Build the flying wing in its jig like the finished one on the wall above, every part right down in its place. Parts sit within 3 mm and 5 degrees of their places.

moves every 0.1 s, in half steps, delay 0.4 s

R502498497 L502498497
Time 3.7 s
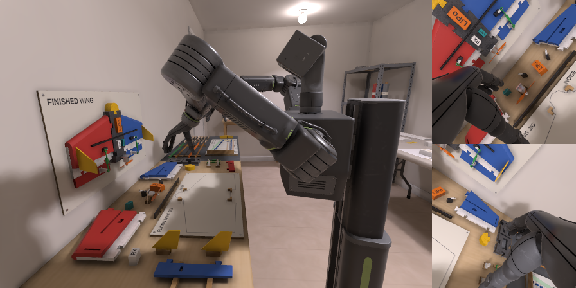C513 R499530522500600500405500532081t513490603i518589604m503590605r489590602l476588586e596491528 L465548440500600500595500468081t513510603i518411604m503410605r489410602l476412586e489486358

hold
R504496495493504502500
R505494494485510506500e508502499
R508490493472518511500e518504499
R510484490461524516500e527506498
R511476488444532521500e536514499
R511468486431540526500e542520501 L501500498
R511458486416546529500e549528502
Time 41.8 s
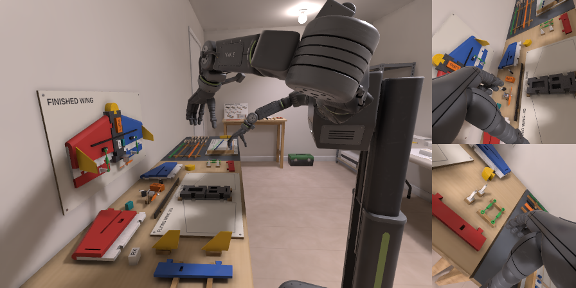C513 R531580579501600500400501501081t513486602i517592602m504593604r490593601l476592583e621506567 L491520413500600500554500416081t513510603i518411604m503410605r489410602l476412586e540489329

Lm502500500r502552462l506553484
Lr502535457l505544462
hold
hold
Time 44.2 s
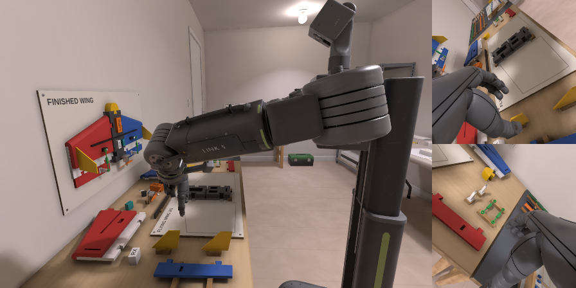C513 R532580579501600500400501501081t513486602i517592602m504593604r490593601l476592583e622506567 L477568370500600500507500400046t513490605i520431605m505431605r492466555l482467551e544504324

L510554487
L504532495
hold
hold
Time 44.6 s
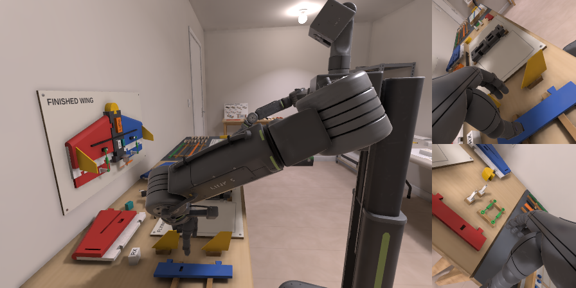C513 R532580579501600500400501501081t513486602i517592602m504593604r490593601l476592583e621506567 L482584359500600500494500400047t513490604i520431605m505431605r492466555l482467550e542507325

hold
L503498500500502500500
hold
hold
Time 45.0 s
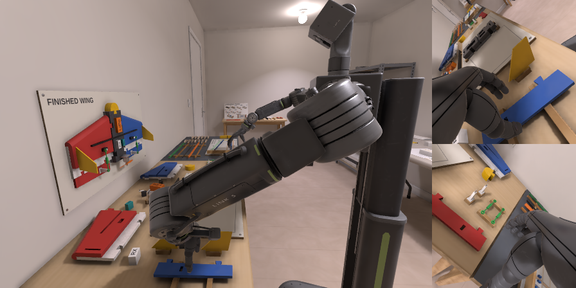C513 R532580579501600500400501501081t513486602i517592602m504593604r490593601l476592583e621506567 L483591357500600500492500400047t513490604i520431605m505431605r492466555l482467550e541509326

hold
L502508501
L500518500
L500528500
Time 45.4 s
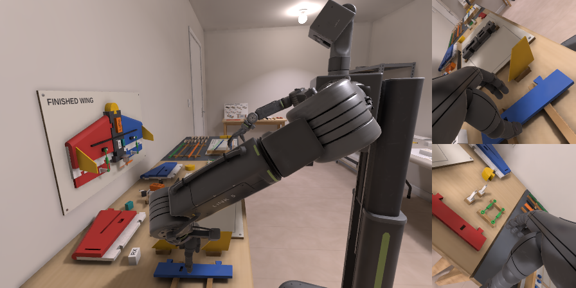C513 R532580579501600500400501501081t513486602i517592602m504593604r490593601l476592583e621506567 L483592357500600500491500400047t513490604i520431605m505431605r492466555l482467550e540509326

L500532500498500499500
L503530500
L503526500
L503516500
hold
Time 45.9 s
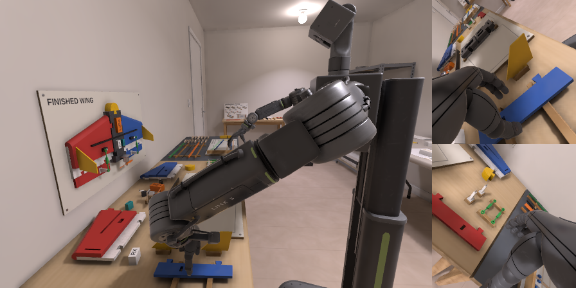C513 R532580579501600500400501501081t513486602i517592602m504593604r490593601l476592583e621506567 L483594357500600500491500400047t513490604i520431605m505431605r492466555l482467550e539510327

hold
hold
Lt500497500i500503500m500503500
L502500501t500495500i500505500m500505500
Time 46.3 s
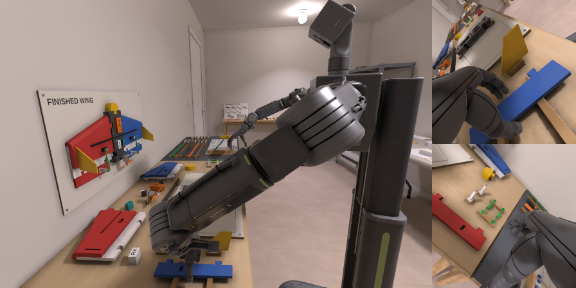C513 R532580579501600500400501501081t513486602i517592602m504593604r490593601l476592583e621506567 L483599357500600500491500400047t513490604i520431605m505431605r492466555l482467550e537511329

Lt500495500
Lt500495500i500505500m500505500
Lt500496500i500505500m500505500
Lt500496500m500505500
Lt500499500i500504500m500505500
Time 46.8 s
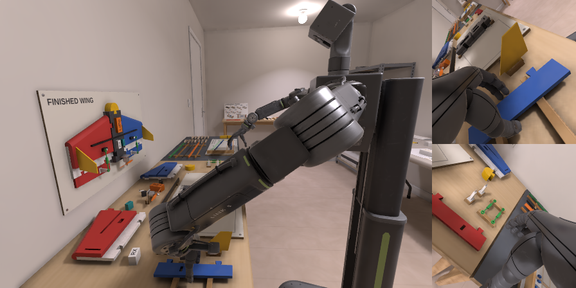C513 R532580579501600500400501501081t513486602i517592602m504593604r490593601l476592583e621506567 L483599357500600499491499400040t513487604i520434605m505434605r492466555l482467550e537511329

Li501500500m500501500
Lt500495499i500501500m500501499r500500499l501500499
L501500498r500500498l501500498
Lt500494499i500502500m500502499r500500497
Lm500503500l500500498
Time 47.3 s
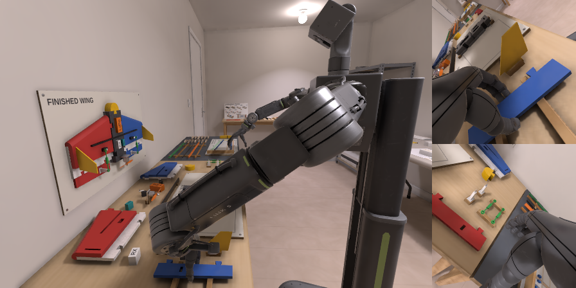C513 R532580579501600500400501501081t513486602i517592602m504593604r490593601l476592583e621506567 L483599357500600499491499400033t513485605i520439605m505440606r492466555l482467550e536511329

Lr500500498
Lr500499498l500499499
hold
hold
L503486500
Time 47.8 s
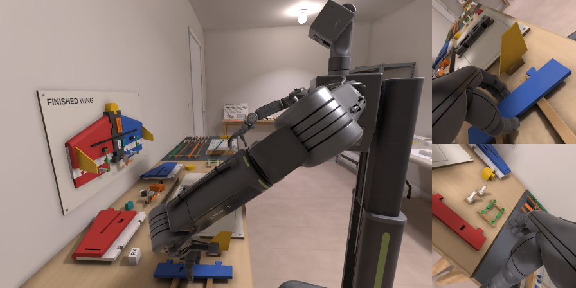C513 R532580579501600500400501501081t513486602i517592602m504593604r490593601l476592583e621506567 L483599357500600500491500400032t513483604i520439605m505439606r492466552l482467547e536512329

L503468500e520498487
L502442504500498500500
L503422510500496500500
L501408528500490500500
L502410551503484500500
L500430580503476500500
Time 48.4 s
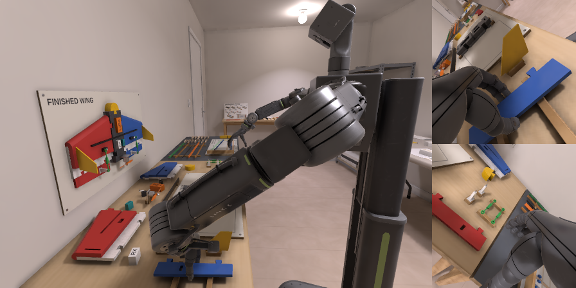C513 R532580579501600500400501501081t513486602i517592602m504593604r490593601l476592583e621506567 L482597357500600500491500400032t513483604i520439605m505439606r492465551l482466547e537511329

L500456603503470500500
L501480618500464500500
L501494626502462501500
L504502628502462501500
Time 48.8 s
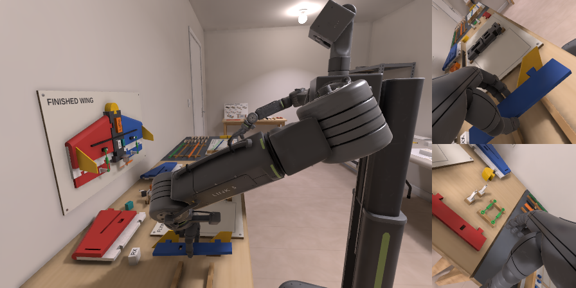C513 R532579579501600500400501501081t513486602i517592602m504593604r490593601l476592583e622506567 L482584361500600500496500400032t513483604i520439605m505439606r492465551l482466547e544509324

L508504629502462501500
L511506628502460501500e452492531
L514506628503460500500t501496500m500503499l500500499e441486538
L517508628503460502500
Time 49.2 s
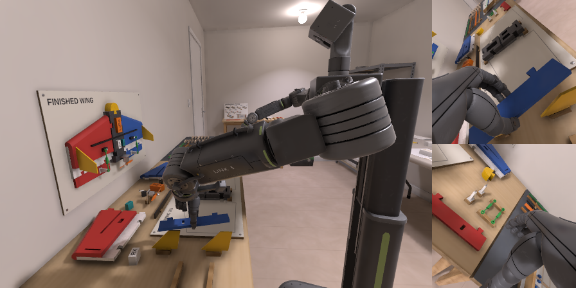C513 R532580579501600500400501501081t513486602i517592602m504593604r490593601l476592583e621506567 L482579379500600499515499401032t513483604i520439605m505439606r492465551l482466547e544508324

L520508627502460501500
L524508628502460501500
L527506628504460501500
L528506626504458501500
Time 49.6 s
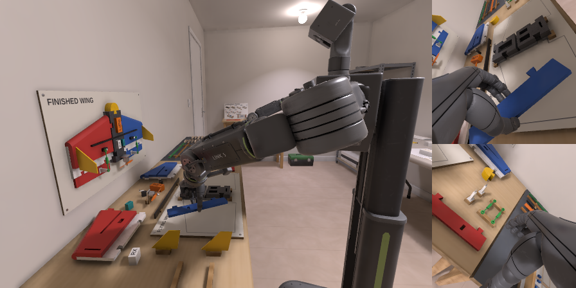C513 R532579579501600500400501501081t513486602i517592602m504593604r490593601l476592583e621505567 L483580400501600499537499407032t513484604i520439605m505439606r492465551l482466547e537507329

L529504624503458502500
L533506622503456502500
L536506622503458502500e438538616
L542506621502458501500
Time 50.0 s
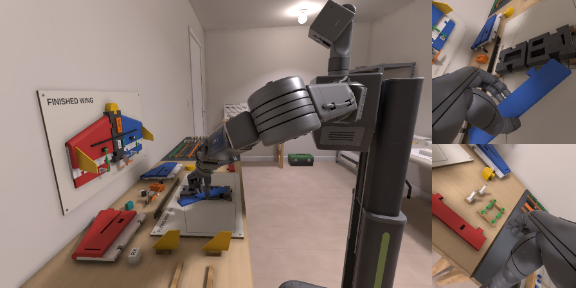C513 R532580579501600500400501501081t513486602i517592602m504593604r490593601l476592583e621506567 L486582421501600499556499417032t513484605i520439605m506439605r492465551l482466546e525507339

L543506620502458501500e449526642
L548506619502458501500e460528650
L551506616502458501500e471520658
L555506614502458501500e481498668
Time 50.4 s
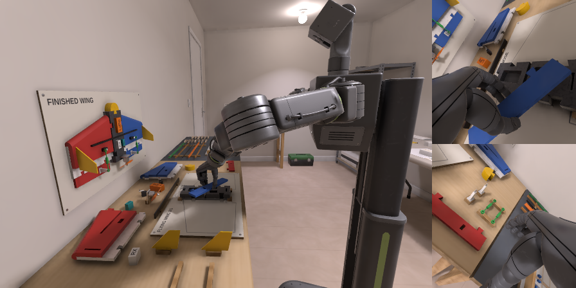C513 R532580579501600500400501501081t513486602i517592602m504593604r490593601l476592583e622506567 L491583442500600500574500433032t513484605i520439605m506439605r492465551l482466546e515514355

L557506610500458500500e494478675
L556506605500460500500e507470668
L554508598500464500500e522464661
L551514588502466501500e534468651
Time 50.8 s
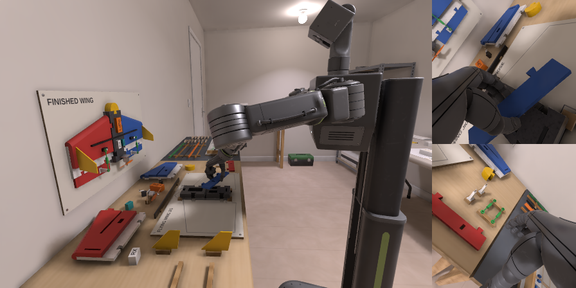C513 R532580580501600500400501501081t513486602i517592602m504593604r490593601l476592583e622506567 L498584462500600500588500453032t513484605i520439605m506439605r492465551l482466546e507518379

L546524579502470501500e544480638
L538538563502474501500e544504608
L530548547500482500500
L518548526500490500500
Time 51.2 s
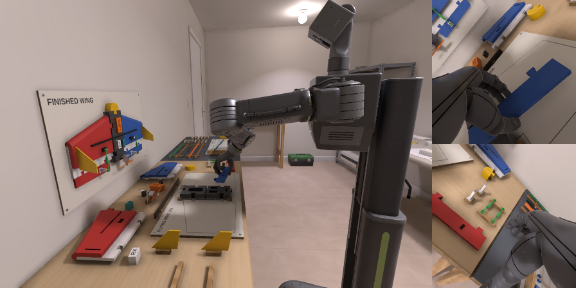C513 R532580580501600500400501501081t513486602i517592602m504593604r490593601l476592583e622506567 L507586480500600500597500474032t513484605i520439605m506439605r492465551l482466546e507514407

L510540510
L504524501
L502512497
hold
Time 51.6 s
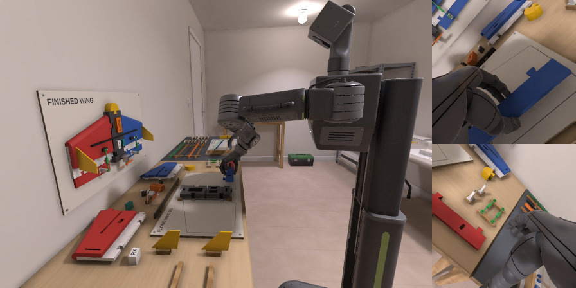C513 R532580580501600500400501501081t513486602i517592602m504593604r490593601l476592583e622506567 L514591492500600500599500490032t513484605i520439605m506439605r492465551l482466546e514513426

hold
hold
hold
hold
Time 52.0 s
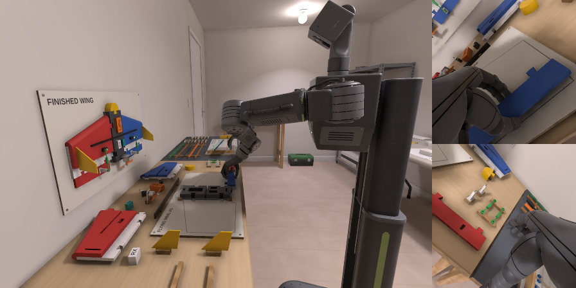C513 R532580580501600500400501501081t513486602i517592602m504593604r490593601l476592583e622506567 L515597494500600500600500492032t513484605i520439605m506439605r492465551l482466546e516517429

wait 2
L501500496501500498500e497514488
L500502493501502498500e497518488
L502506491e496522485
L502510494501502498500e498520489
L504512495501502498500e500520493
L502512497
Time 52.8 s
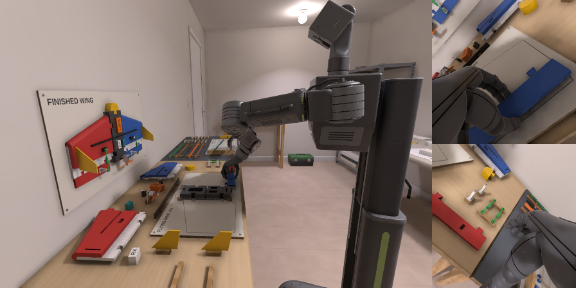C513 R532580580501600500400501501081t513486602i517592602m504593604r490593601l476592583e622506567 L515597494500600500600500491032t513484605i520439605m506439605r492465551l482466546e515518428

hold
L500504497
hold
hold
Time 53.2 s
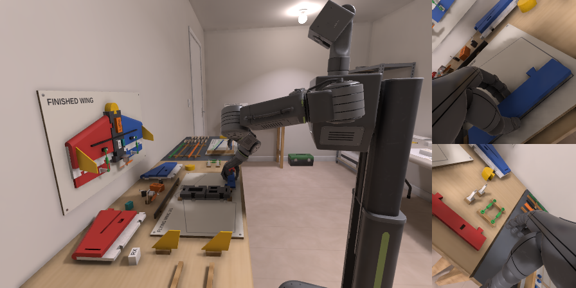C513 R532580580501600500400501501081t513486602i517592602m504593604r490593601l476592583e622506567 L515599493501600500600499490032t513484605i520439605m506439605r492465551l482466546e515521426

hold
Lt500497500i499501500m500501500
Lt500499500i500499500m500500501
Lt500501500m500499500
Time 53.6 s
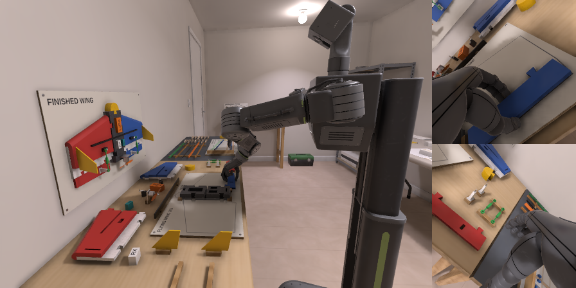C513 R532580580501600500400501501081t513486602i517592602m504593604r490593601l476592583e622506567 L515600493501600500599499490032t513484605i520439605m506439605r492465551l482466546e515522426

Lt500502500i500498500m500498500
Lt500502500i500497500m500497500
Lt500503500i500497500m500496500
Lt500503500i500494500m500493500r500500502l500500501
Lm500493500
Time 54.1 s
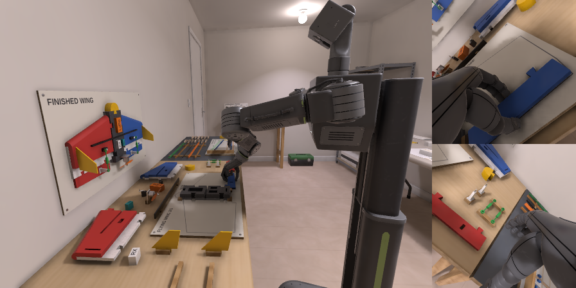C513 R532580580501600500400501501081t513486602i517592602m504593604r490593601l476592583e622506567 L515600493501600500599499490033t513485605i520438606m506439606r492465551l482466546e515522426

Lt499501500i500498500m500494500r500500503l500500502
hold
Lr500500502
Ll500500501
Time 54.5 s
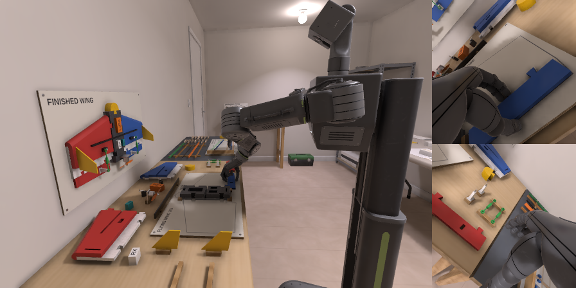C513 R532580580501600500400501501081t513486602i517592602m504593604r490593601l476592583e622506567 L515600493501600500599499490040t513488605i520435605m506436605r492465551l482466546e515522426

Lm499499500l500500501
Lm499500501r500501501
hold
Lm500501501l501501501
L502496497m500502500
L502484497e499486504
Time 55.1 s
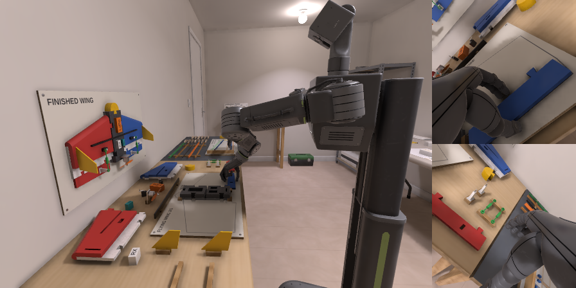C513 R532580580501600500400501501081t513486602i517592602m504593604r490593601l476592583e622506567 L515600493501600501599499490045t512489605i520433605m505430605r492466555l481466549e515522426

L499468494e494470501
L490454483e486450489
L480450467500502500500e480430480
L467456450e479420474
L457466440500502500500e478424463
L452476434500502500500e479442452
